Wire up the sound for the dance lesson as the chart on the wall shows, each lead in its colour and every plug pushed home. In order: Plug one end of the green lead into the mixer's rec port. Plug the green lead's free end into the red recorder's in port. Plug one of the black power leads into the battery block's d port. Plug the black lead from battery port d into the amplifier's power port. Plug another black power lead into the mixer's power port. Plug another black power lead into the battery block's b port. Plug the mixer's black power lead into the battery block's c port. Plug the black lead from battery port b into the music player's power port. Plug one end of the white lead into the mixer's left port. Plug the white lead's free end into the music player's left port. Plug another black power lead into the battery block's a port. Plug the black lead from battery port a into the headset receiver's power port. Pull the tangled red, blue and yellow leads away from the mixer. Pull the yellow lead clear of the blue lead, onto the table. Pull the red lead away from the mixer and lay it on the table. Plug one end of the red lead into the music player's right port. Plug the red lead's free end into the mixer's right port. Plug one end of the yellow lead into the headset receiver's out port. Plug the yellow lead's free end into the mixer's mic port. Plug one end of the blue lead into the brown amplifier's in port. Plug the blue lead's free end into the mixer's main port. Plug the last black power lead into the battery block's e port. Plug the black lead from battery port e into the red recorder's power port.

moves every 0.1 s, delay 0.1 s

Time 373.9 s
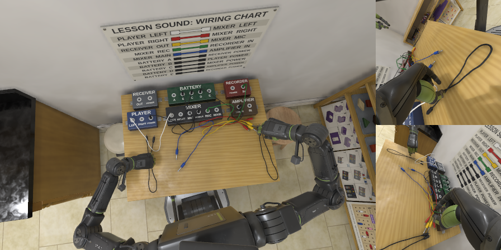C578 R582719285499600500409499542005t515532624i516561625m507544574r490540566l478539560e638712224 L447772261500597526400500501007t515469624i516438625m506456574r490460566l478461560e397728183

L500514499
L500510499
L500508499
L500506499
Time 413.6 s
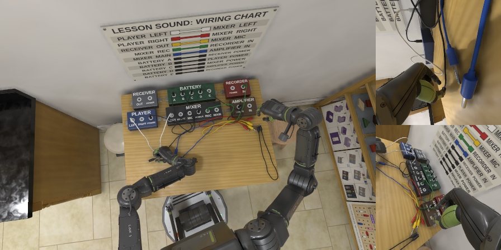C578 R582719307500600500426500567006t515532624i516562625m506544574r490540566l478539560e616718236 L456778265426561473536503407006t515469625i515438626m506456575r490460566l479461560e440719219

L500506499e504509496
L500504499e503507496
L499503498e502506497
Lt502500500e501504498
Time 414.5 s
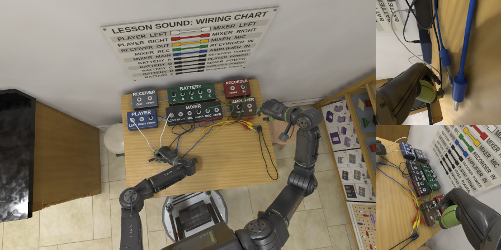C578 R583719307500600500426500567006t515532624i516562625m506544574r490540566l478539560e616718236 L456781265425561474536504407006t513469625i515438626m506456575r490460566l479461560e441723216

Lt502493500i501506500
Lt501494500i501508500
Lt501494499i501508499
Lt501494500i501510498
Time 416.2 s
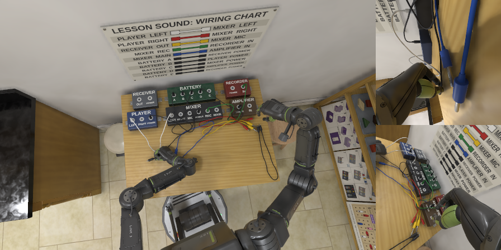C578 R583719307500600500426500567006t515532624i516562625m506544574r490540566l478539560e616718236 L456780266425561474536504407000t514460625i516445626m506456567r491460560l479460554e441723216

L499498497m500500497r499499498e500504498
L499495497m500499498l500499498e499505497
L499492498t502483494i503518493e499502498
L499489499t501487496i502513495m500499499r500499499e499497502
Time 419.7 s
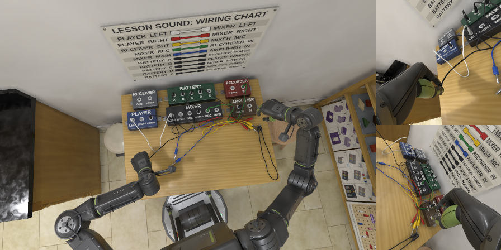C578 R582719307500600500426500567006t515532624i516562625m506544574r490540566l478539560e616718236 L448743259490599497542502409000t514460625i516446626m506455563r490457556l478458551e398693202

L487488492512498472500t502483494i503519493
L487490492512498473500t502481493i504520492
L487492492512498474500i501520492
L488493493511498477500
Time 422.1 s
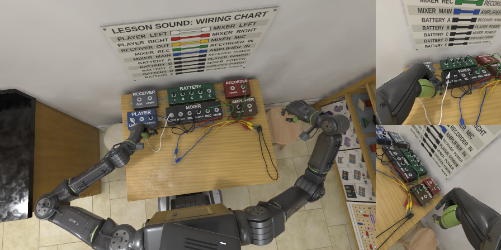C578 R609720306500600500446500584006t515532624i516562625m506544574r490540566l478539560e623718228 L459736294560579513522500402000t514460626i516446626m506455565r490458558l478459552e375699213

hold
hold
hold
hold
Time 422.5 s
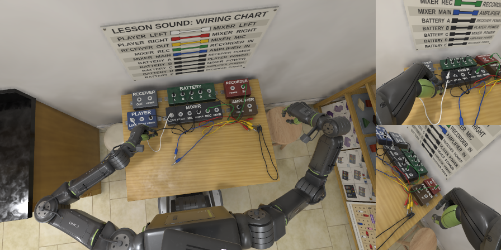C578 R609719305500600500446500584006t515532624i516562625m506544574r490540566l478539560e623718229 L459735292560579514522500402000t514460626i516446626m506455565r490458558l478459552e375699213

hold
hold
hold
hold
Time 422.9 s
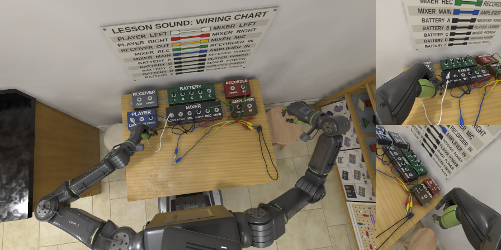C578 R609719306500600500446500584006t515532624i516562625m506544574r490540566l478539560e623718229 L459736293560579514522500402000t514460626i516446626m506455565r490458558l478459552e375699213

hold
hold
hold
hold
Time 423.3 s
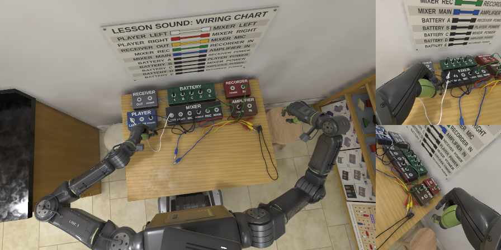C578 R609719306500600500446500584006t515532624i516562625m506544574r490540566l478539560e623718229 L459736293560579514522500402000t514460626i516446626m506455565r490458558l478459552e375699214

hold
R495497500 L499497501499502505500
R490496502501500500500 L498495503498504510500
R487497504502500501500 L498496506498505514500
R485498504502499501500 L496498508497507518500
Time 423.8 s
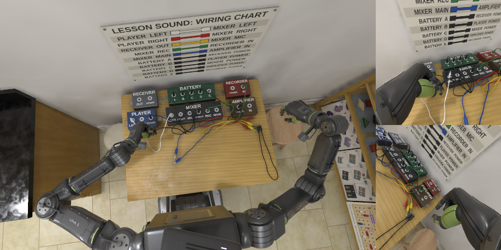C578 R607719306500600501446499584006t515532624i516562625m506544574r490540566l478539560e623718229 L458735294552585510518500402000t514460626i516446626m506455565r490458558l478459552e376698216

R482499505502499501500 L494500512497509523500
R479500505502500502500 L492501515498510527500
R475501506502499502500 L490503518499510529500t501488496
R473501507503499502500 L488504520500510529500
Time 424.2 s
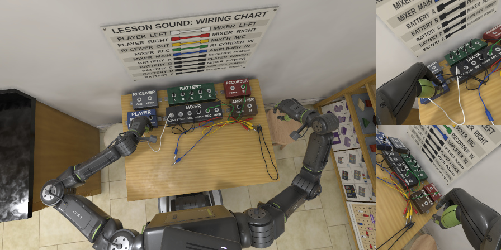C578 R598719309497600503445496584006t515532624i516562625m506544574r490540566l478539560e621720232 L454736299520598501505500400000t514460626i516446626m506455565r490458558l478459552e381695228

R471501508503499502500 L487505522501510529500e519487528
R469502509503499502500 L487506523502510528500t502487496i503515495m500500499
R467503509504499502500 L489506525503510527500t502485495i503516494r499499499l500499499
R467503509504499502500 L490507527504510527500t502484494i503517493
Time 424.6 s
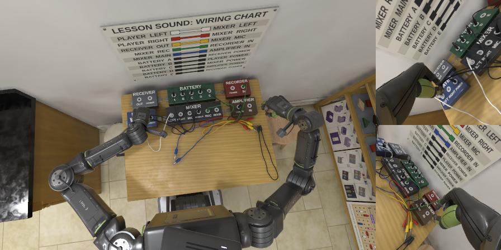C578 R586721314495600507444491582006t515532624i516562625m506544574r490540566l478539560e617723235 L447739310477597502490500401000t515460626i517446626m506455564r490458558l478459552e390690241

R467503509503499502500 L491507530506511527500t501482494i502519493m500500499
R467503509503500502500 L493508531507511526500t501481493i502521492r500500499
R467503509503500502500 L495509531508510526500
R467504509504499502500 L498509532509510525500e526502518
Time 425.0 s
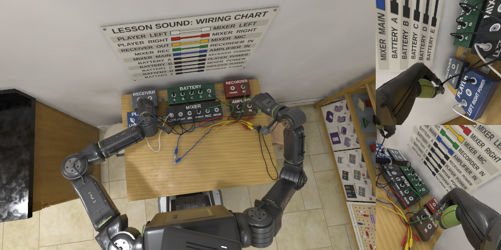C578 R571723318492599512444486582006t515532624i516562625m506544574r490540566l478539560e611727240 L442742324442580515474500403000t516461626i519447626m506455563r490457556l478458551e399690250

R467504509504499502500 L501510533509510525500e529503518
R468504509503499503500 L503510533510510524500
R468504509503499503500 L505510530510509521500
R468504509504499502500 L506508525509508518500
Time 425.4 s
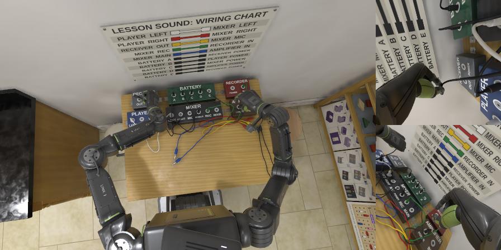C578 R558725323488598516443480580006t515532624i516562625m506544574r490540566l478539560e604730245 L442745340420550533461499408000t516461626i518447626m506455563r490457556l478458551e412692258

R467505509504499502500 L507507519507507514500
R467505509503499502500e477509510 L505505513505505509500
R467505509503499502500 L500499505502501500500t501483494i502517493
R467505509503499502500 L495493499497497492500t500487496i501513496
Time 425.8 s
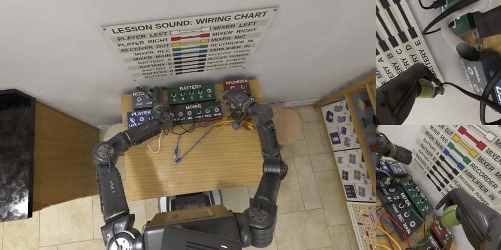C578 R544728328485597520443475578006t515532624i516562625m506544574r490540566l478539560e596734249 L444746348415531543454499411000t515461626i518447626m506455563r490457556l478458551e421696261

R467505509504499502500 L491490495494494486500t501488496i502511496
R468505508504500502500 L489490493492492481500m500500501r500500501l501500501
R468505508503500502500 L489490491491490476500t501489497e484489495
R468506509503499503500 L490491491490488473500t501488496i502514495
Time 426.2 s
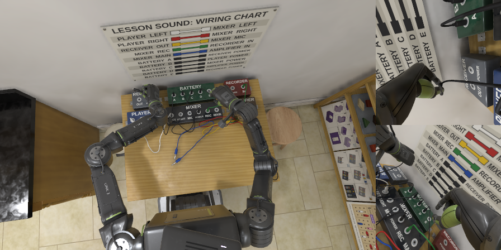C578 R529731333482595525443469576006t515532624i516562625m506544574r490540566l478539560e587737252 L440744346422554531463500407000t515460625i517445626m506455564r490457557l478458552e416693260

R468506509504499503500 L493492491490487471500t500489497i501513496m500500501
R468506509504499502500 L495493492492487469500
R468506509503499502500 L498495493494487469500t501489497r500501501l500501501
R469507509503499502500 L500497494495487469500
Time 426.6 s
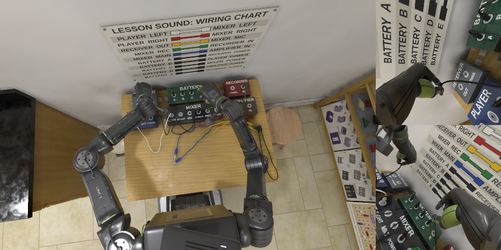C578 R515734338478593528443464574006t515532624i516562625m506544574r490540566l478539560e577739254 L439742342451587510482501402000t514460626i516446626m506455565r490457557l478458552e409691256

R469507509503499502500 L501498497496487468500e488507491
R469507509503499502500 L502500499498487468500
R469507509504500503500 L503501501500487469500
R470508508503500503500e487497506 L503504503501487469500
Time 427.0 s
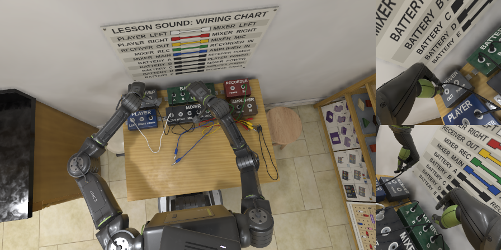C578 R501738343475591532443459571006t515532624i516562625m506544574r490540566l478539560e568739256 L442743341496600500502500400000t514460626i516446626m506455565r490458558l478459553e403694252

R472508507503499502500e495492510 L501505506503488469500
R476508507503499502500e495491510 L501508507504488471500
R479507506502499502500e494492508 L500509507504489475500i502513495
R481506505502500502500e494492508 L500510506505491479500i502512496
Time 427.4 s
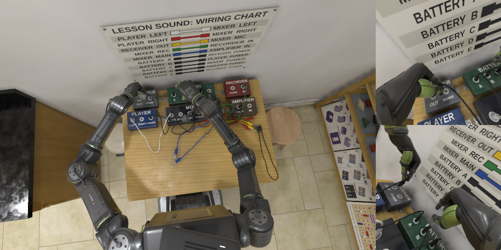C578 R489742347471589535443455569006t515532624i516562625m506544574r490540566l478539560e564737259 L444746344539592508520500402000t514460626i516446626m506455565r490458558l478459553e398702246

R484507504502500502500 L499512505504493484500
R487507503 L500512503503495488500
R491508502 L500511502503497493500
R495507501501500501500 L501510500502498496500
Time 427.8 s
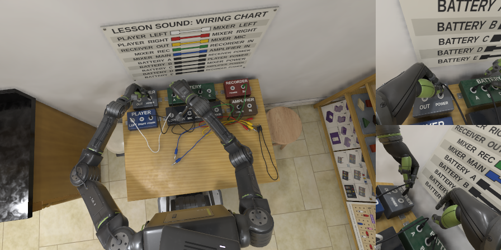C578 R482745349470588536444453568006t515532624i516562625m506544574r490540566l478539560e560735261 L443751347557580517529500404000t514459626i516445626m506455565r490458558l478459553e397710242

R498504500 L501506499
Le501498503
hold
hold
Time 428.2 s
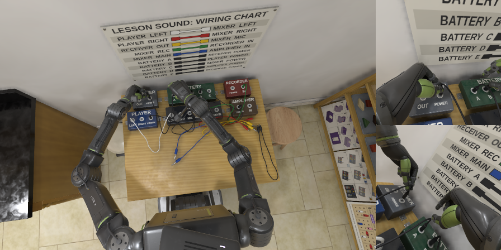C578 R481747349469588537445452568006t515532624i516562625m506544574r490540566l478539560e559736261 L443753347559578519531500405000t514459626i516445626m506455565r490458558l478459553e398712242

hold
hold
R502499500 L502498499
R503499500 L503498499
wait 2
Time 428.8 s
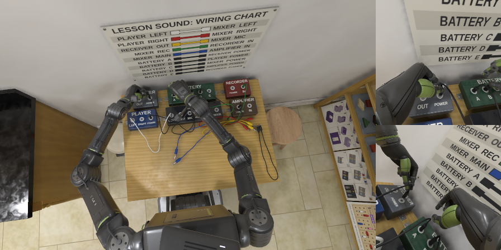C578 R481747350469588537445452568006t515532624i516562625m506544574r490540566l478539560e559736261 L444753347559579519531500405000t514459626i516445626m506455565r490458558l478459553e398711242

hold
R498499493500503500500 L501499499
R495499487500508500500 L501500500
R493498481500512499500e486513486 L501500500
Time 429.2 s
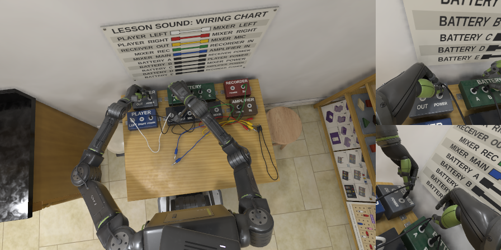C578 R481747348470588538447452570006t515532624i516562625m506544574r490540566l478539560e558737260 L444753348559579519530500405000t514459626i516445626m506455565r490458558l478459553e398711242

R491498477500515499500e486512486 L500500500
R489499473500519500500e482511486
R488499471500521500500e479509488 L501500499
R488498473500520500500e479504492 L501500500
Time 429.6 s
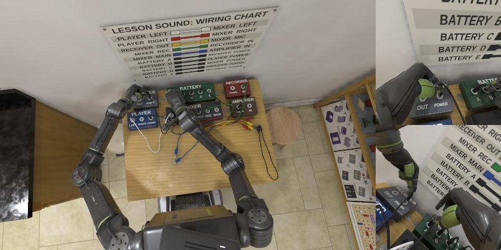C578 R477747338481588544466452581006t515532624i516562625m506544574r490540566l478539560e552743253 L444754348559579519530500405000t514459626i516445626m506455565r490458558l478459553e398711242

R490498476500517500500e481500496
R492498480500514500500e486497500 L501499500
R495499485500510500500e490496504 L501500500
R498499492500506499500e494496504
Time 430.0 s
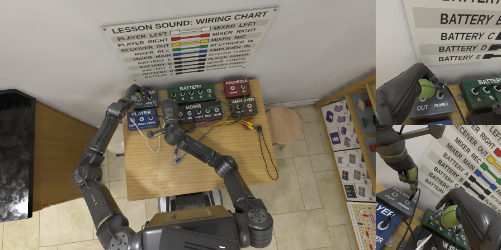C578 R473747329492587548486451586006t515532624i516562625m506544574r490540566l478539560e545744251 L443754348559579519530500405000t514459626i516445626m506455565r490458558l478459553e399711243

hold
hold
hold
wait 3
L500500498
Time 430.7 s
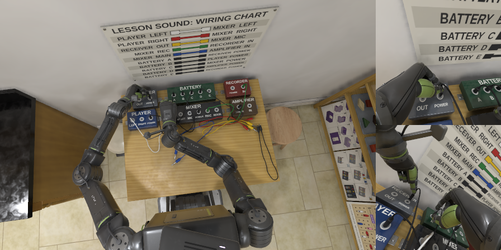C578 R472747328494587548489451587006t515532624i516562625m506544574r490540566l478539560e543743252 L443755348559579519530500405000t514459626i516445626m506455565r490458558l478459553e399712243

L499501498
L500501498
L501501499
L501501499
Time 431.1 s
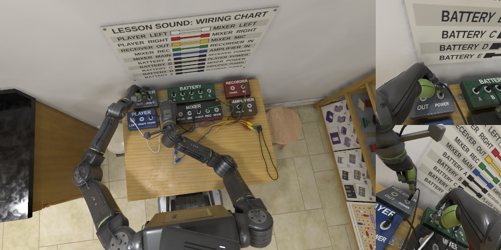C578 R472747328494587548488451587006t515532624i516562625m506544574r490540566l478539560e543743252 L443756348559579519531500405000t514459626i516445626m506455565r490458558l478459553e399712242

L502502499
L502503497
L501503496
Li502514495
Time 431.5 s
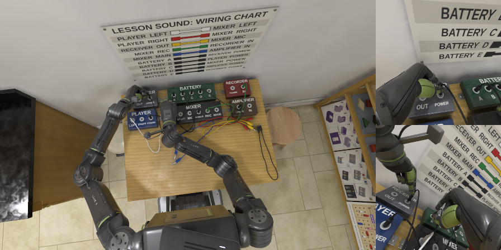C578 R472747328494587548488451587006t515532624i516562625m506544574r490540566l478539560e543743252 L443757348559578519531500405000t514459626i516445626m506455565r490458558l478459553e399713242

Lt502488496i503515495r500499499l501499499
Lt502486495i503517494m500500499r500499498
Lt502485494i503518493
Lt501483494i502519493m500500498l500500499
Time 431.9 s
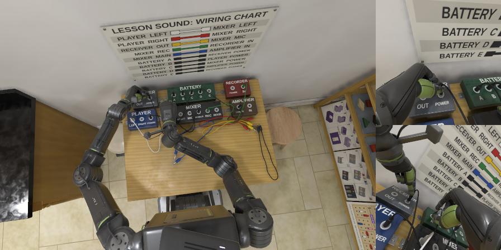C578 R472747328494587548488452587006t515532624i516562625m506544574r490540566l478539560e543743252 L443757348559578519531501405000t515460626i517446626m506455564r490457557l479459552e399713242

Lt502481493i504520492
hold
Lt499485495i497514494
Lt502489497i502511496m500500501
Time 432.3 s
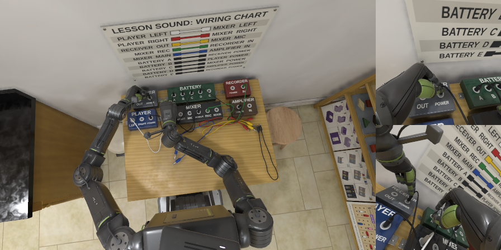C578 R472747328494587548488451587006t515532624i516562625m506544574r490540566l478539560e543743252 L443757348559578519531500405000t513459625i516448626m506455563r490457557l478459551e399713242

Li502513496m500500502r500500501l500500501
Lt502487496i501514495
Lt502490497i501512496m500500502r500501502l501501502
Lt502489496i501512496m500501502r500501502l501501502
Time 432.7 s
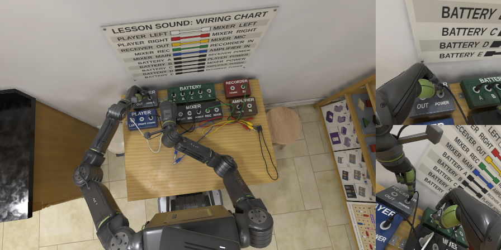C578 R472747328494587548488451587006t515532624i516562625m506544574r490540566l478539560e543743252 L443757348559578519531500405000t514459625i518448626m506455565r490457557l478459552e399713242

Lt502487496i501513495
Lt502489496i501511496m500500502
L501503498r500500501l500500501
L501505498t503488496i503513495
